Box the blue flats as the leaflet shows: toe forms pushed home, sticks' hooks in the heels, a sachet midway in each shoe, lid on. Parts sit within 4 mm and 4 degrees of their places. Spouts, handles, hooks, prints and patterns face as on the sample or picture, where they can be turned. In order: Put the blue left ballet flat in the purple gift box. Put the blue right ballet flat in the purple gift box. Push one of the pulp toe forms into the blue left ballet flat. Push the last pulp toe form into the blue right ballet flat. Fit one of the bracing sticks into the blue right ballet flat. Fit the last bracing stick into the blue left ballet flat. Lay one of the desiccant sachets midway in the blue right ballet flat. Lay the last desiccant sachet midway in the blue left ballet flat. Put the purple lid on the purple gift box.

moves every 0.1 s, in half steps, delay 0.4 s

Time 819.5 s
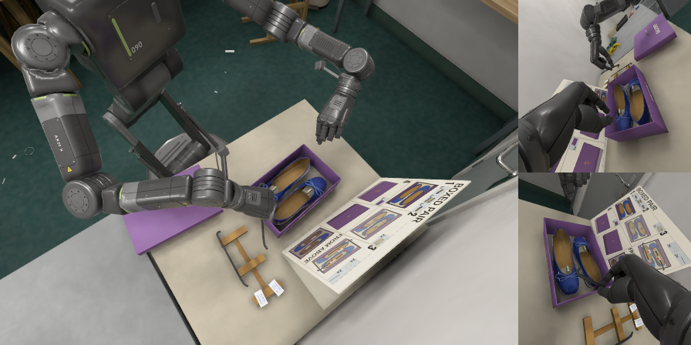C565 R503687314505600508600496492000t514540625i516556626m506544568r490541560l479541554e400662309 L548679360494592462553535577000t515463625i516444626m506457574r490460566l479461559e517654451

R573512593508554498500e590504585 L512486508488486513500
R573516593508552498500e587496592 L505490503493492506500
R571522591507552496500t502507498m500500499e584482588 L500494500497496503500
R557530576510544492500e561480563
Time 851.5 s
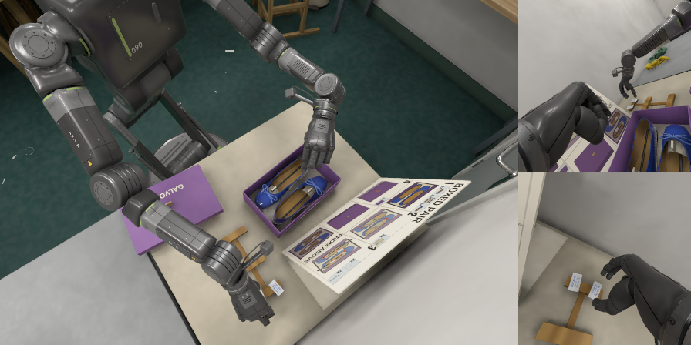C565 R502711252513599507548500412050t515515625i524579625m506579625r490540566l479539560e417656313 L531672332484579441520561577000t521456580i518452625m506456574r490460566l477461560e507665442

R498506502
hold
R498498502
Rt500504500i500498500m500497500
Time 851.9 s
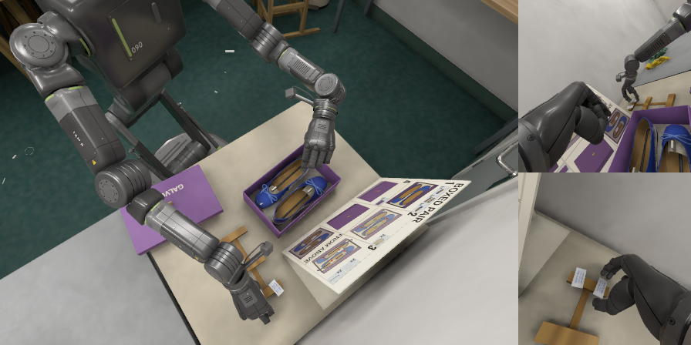C565 R502717252512599506548500412050t515515625i524579625m506579625r490540566l479539560e419657315 L531672332484579441520561577000t521456580i518452625m506456574r490460566l477461560e507665442

Rt500506500i500495500m500495500
Rt500506500
Rt500504500i500496500m500495500
Ri500499500m500499500
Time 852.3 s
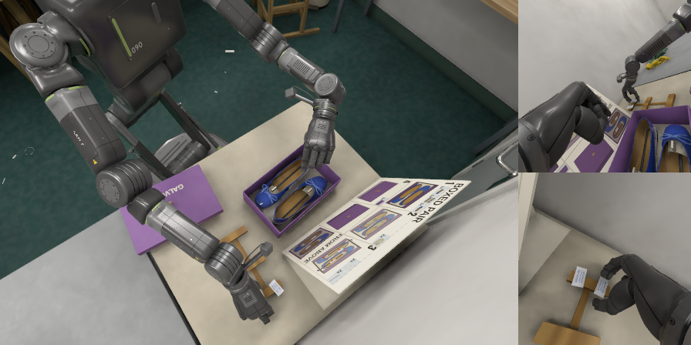C565 R502718252512599506548500412050t515515625i524579625m506579625r490540566l479539560e420657315 L531672332484579441520561577000t521456580i518452625m506456574r490460566l477461560e507665442

Rt500503499i500499500m500499500r500500499l500500499
Rm500499500r500501498l500500498
Ri500499500
R498496502r500501498l500500498
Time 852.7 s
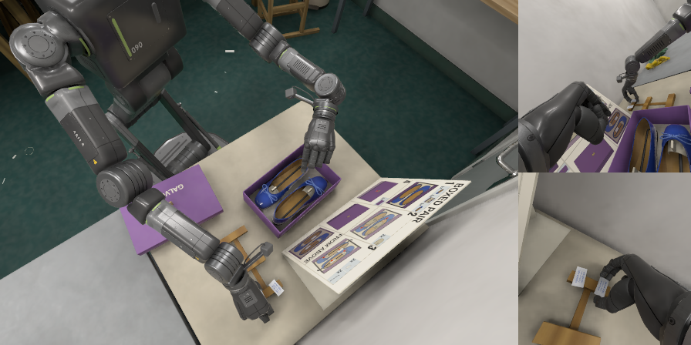C565 R502718253512599506548499412039t515520625i523574625m506574625r490540566l479539560e420657315 L531672332484579441520561577000t521456580i518452625m506456574r490460566l477461560e507665442

R498492502
R498488502
R498484502r500500499
R499484504
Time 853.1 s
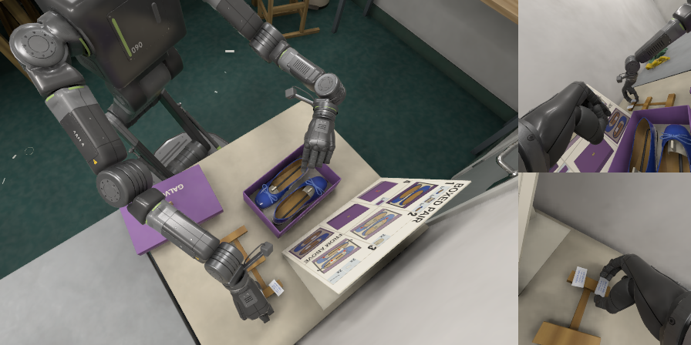C565 R502718253512599506548499412038t515521624i524574625m506574625r490541564l478539558e420657315 L531672332484579441520561577000t521456580i518452625m506456574r490460566l477461560e507665442

R498486502
R498490502
hold
hold
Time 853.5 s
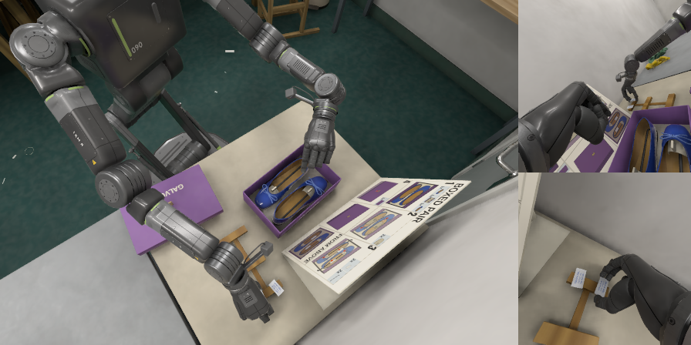C565 R502716252512599506548499412038t515521624i524574625m506574625r490541563l478539557e419657315 L531672332484579441520561577000t521456580i518452625m506456574r490460566l477461560e507665442

hold
R501488512500494500500 L500486502
R505478523498486500500 L500474502
R510464539496476501500e478506491 L499456504
R514452554495466503500e473504487 L497442505
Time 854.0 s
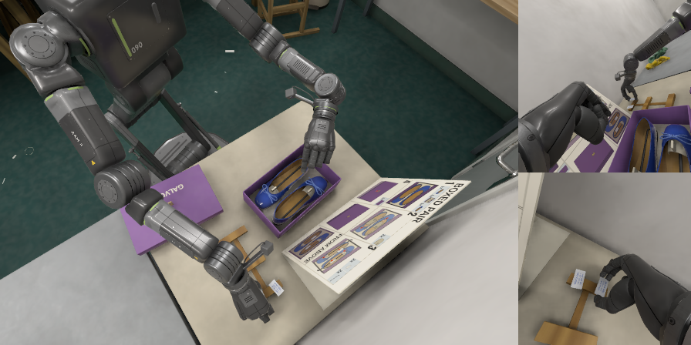C565 R502715253512599506548499412038t515521624i524574625m506574625r490541562l478539557e419657314 L531672332484579441520561577000t521456580i518452625m506456574r490460566l477461560e507665442

R519438570493456504500 L499424504e524466499
R524430581491448504500 L500416502
R525430589490444502500 L501420504500500498500
R526436595490442502500 L498432502
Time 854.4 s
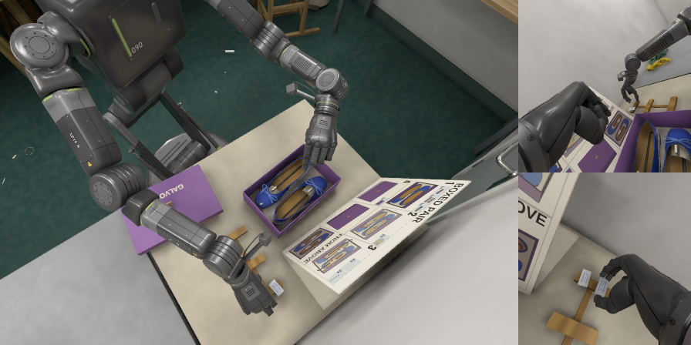C565 R504710258511599506558498419038t515521624i524574625m506574625r490541562l478539557e415659314 L531666332484579441520561577000t521456580i518452625m506456574r490460566l477461560e508664442

R527448598490442500500 L498450502
R530458600492444500500 L498466502
R531474608492442500500 L498480502
R532484610491442498500 L499488504
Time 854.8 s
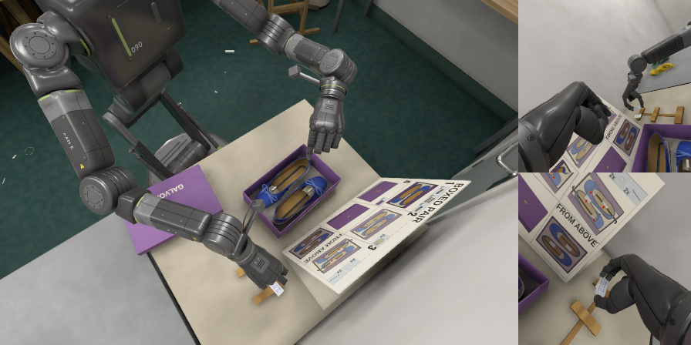C565 R508697274507600502583495445038t515521624i524574625m506574625r490541562l478539557e411659311 L531651332485579441520561577000t521456580i518452625m506456574r490460566l477461560e512657441

R531494614491442496500
R531498616491444496500
R531504614491444496500
R530508612492442493500
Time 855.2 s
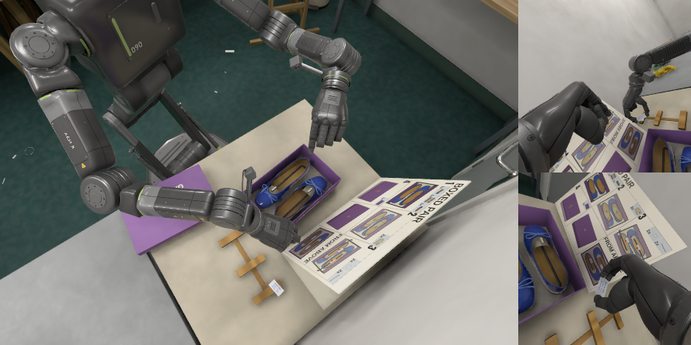C565 R514691294507600498598493483038t515521624i524574625m506574625r490541562l478539557e411658311 L531645332485579441520561577000t521456580i518452625m506456574r490460566l477461560e514654440

R528514611492442493500
R527518609492444493500 L498498500
R526520603494446491500
R524526593496452489500
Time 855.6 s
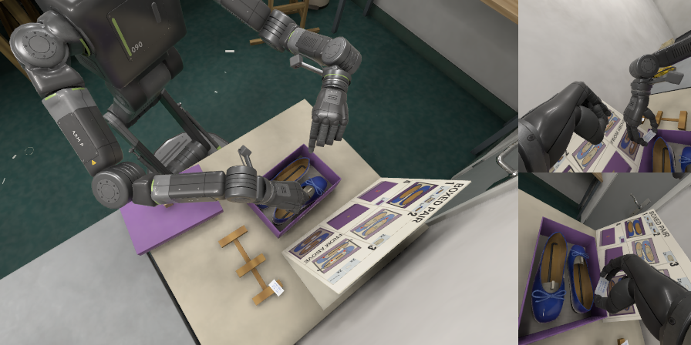C565 R521691317511599495597490523038t515521624i524574625m506574625r490541562l478539557e416660315 L531645332485579441520561577000t521456580i518452625m506456574r490460566l477461560e514654441

R514542566494466483500
R504554538493482479500
R497548515496494480500
R497532505499500486500
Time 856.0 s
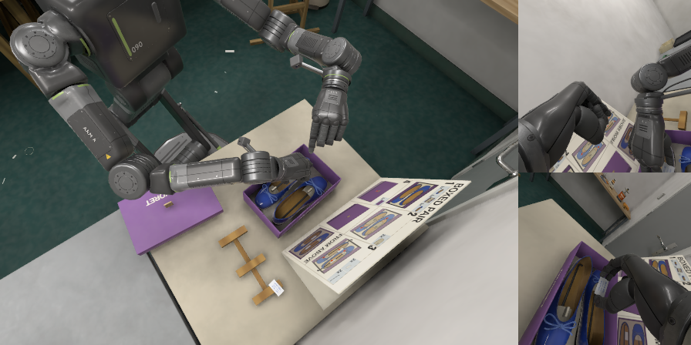C565 R527695338519598496580487559038t515521624i524574625m506574625r490541562l478539557e423661321 L532645332485579441520561577000t521456580i518452625m506456574r490460566l477461560e514654440

R496518501500502492500
R498510500499500496500
hold
hold
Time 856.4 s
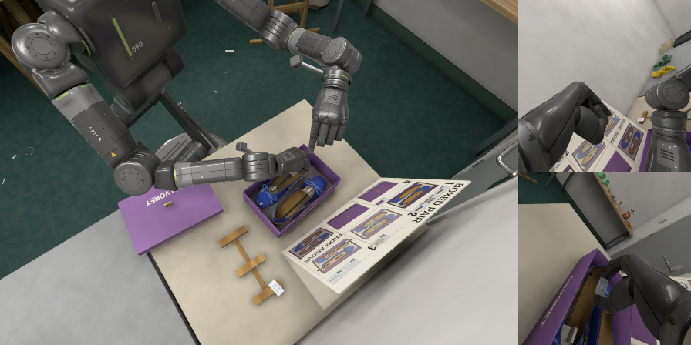C565 R529704346531595495570480568038t515521624i524574625m506574625r490541562l478539557e422667326 L532645332485579441520561577000t521456580i518452625m506456574r490460566l477461560e514654440

hold
hold
hold
hold
R498496498
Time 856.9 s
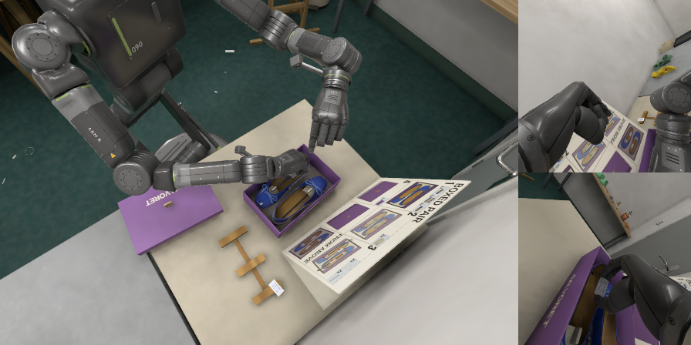C565 R529707346534594495570479568038t515521624i524574625m506574625r490541562l478539557e421669327 L532645332485579441520561577000t521456580i518452625m506456574r490460566l477461560e514654440

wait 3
R496506501500502498500
R494516499
R494528499
R496534499
R498530500
R500522500
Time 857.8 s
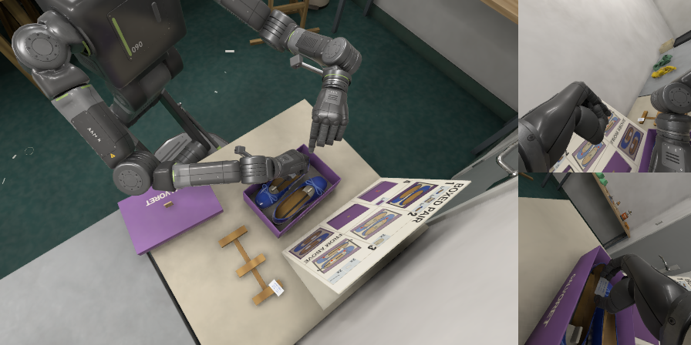C565 R529707345534594494570478568038t515521624i524574625m506574625r490541562l478539557e420669327 L532645332485579441520561577000t521456580i518452625m506456574r490460566l477461560e514654440

R500510500
R498504500
hold
hold
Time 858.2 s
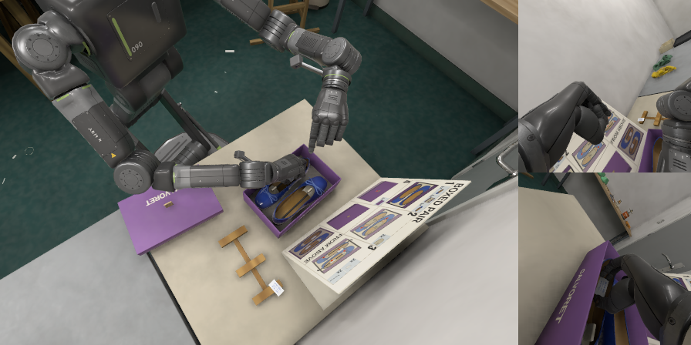C565 R529714345534594494570478568038t515521624i524574625m506574625r490541562l478539557e420671329 L532645332485579441520561577000t521456580i518452625m506456574r490460566l477461560e514654440

hold
R498496500t500501500
Rt500499500i500499500m500499500e501496494
Ri500501500m500501500
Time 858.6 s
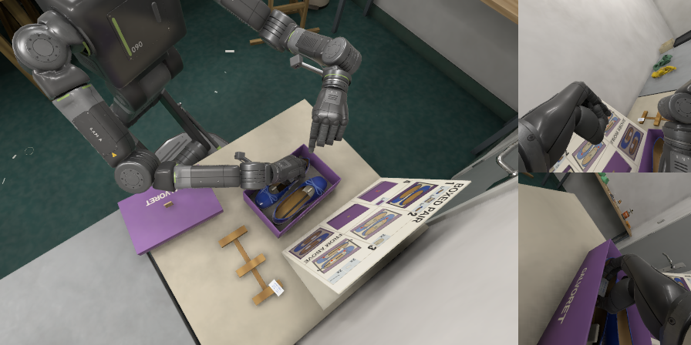C565 R529715345534594494570478568038t515521624i524574625m506574625r490541562l478539557e420672329 L532645332485579441520561577000t521456580i518452625m506456574r490460566l477461560e514654440

R498496500t500498500i500502500m500502500
Rt500498500i500504500m500503500
R498494500t500498500i500502500m500503500
R498488502
R497478503
R497470503t500499500m500501500
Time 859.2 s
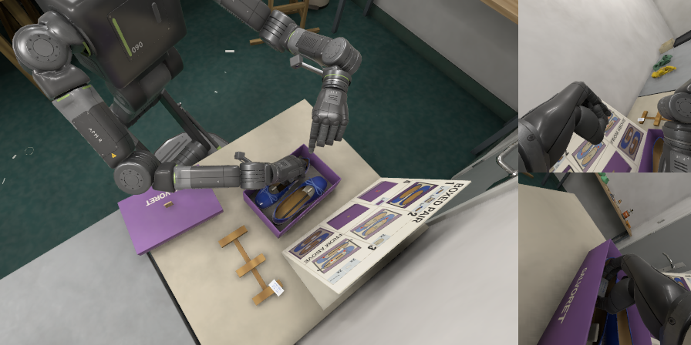C565 R529715345534594495570478568040t515520624i524575625m506574625r490541562l478539557e420671328 L532645332485579441520561577000t521456580i518452625m506456574r490460566l477461560e514654440

R497462503502500500500r500500502l500500501
R498448500t500498500i500501500l500500502
R498436500
R498430500r500500502
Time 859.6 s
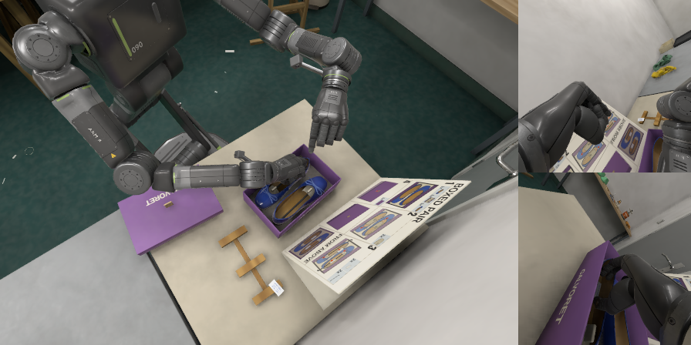C565 R529713345534594494570478568044t515518624i524577625m506577625r490541562l478539557e420671328 L532645332485579441520561577000t521456580i518452625m506456574r490460566l477461560e514654440

R498432500l501500501
R498448500r500499501
R498464500
R497482503
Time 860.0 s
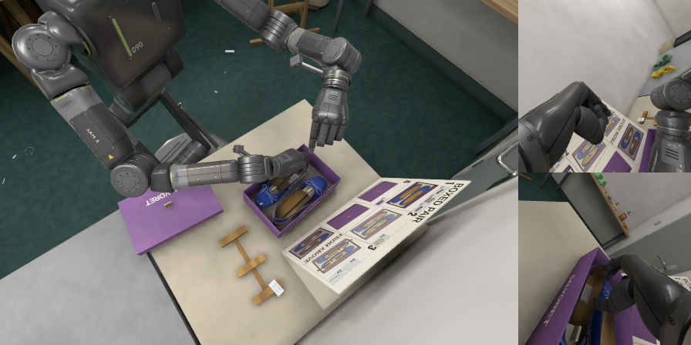C565 R528703345535594495570478567046t515517624i524577625m506578626r490541564l478539558e420669325 L532645332485579441520561577000t521456580i518452625m506456574r490460566l477461560e514654440

R498490500
R498496500
hold
hold
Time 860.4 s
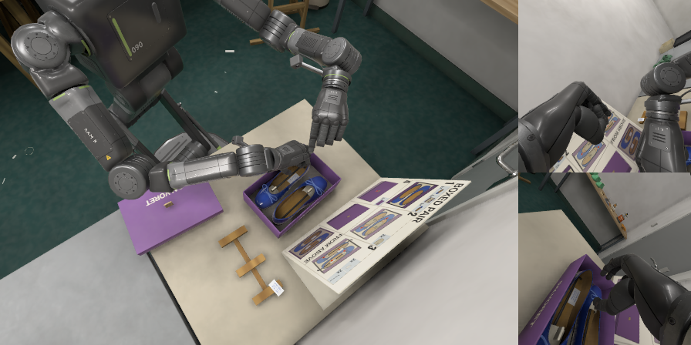C565 R528693345534594495570478567046t515516624i524578625m506578626r490540566l479539559e421665323 L532645332485579441520561577000t521456580i518452625m506456574r490460566l477461560e514654440

B500500498
B500500491
B500500481
B500500471
B500500462
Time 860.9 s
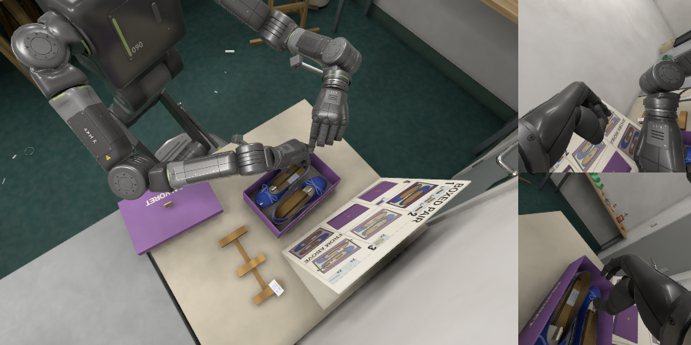C565 R528692345534594495570478567046t515516624i524578625m506578626r490540566l479539559e421665322 L532645332485579441520561577000t521456580i518452625m506456574r490460566l477461560e514654440

B500501453
B500501445
B500501439
B500501433
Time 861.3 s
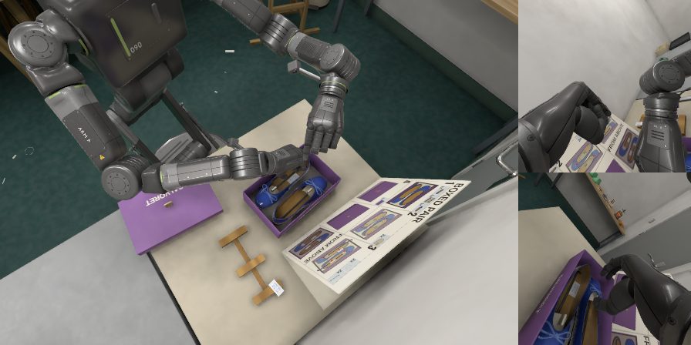C565 R524692339534594493574478564046t515516624i524578625m506578626r490540566l479539559e416665322 L527645326482579442524561575000t521456580i518452625m506456574r490460566l477461560e515654435

B499501428
B499501424
B500501423
B500501422
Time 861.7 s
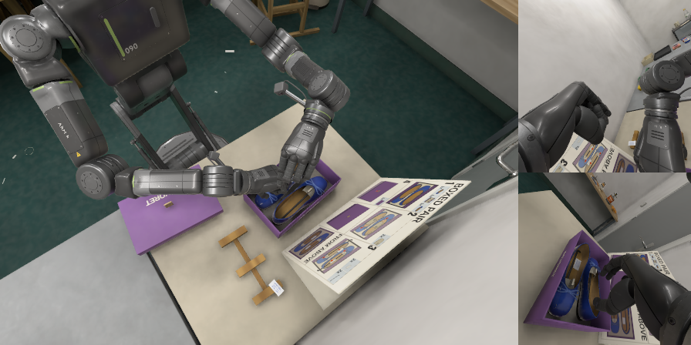C565 R510692322532594488583478551046t515516624i524578625m506578626r490540566l479539559e400665323 L510645309472579446536561570000t521456580i518452625m506456574r490460566l477461560e516654418

B500501422
B500501422
B500501425
B500501430
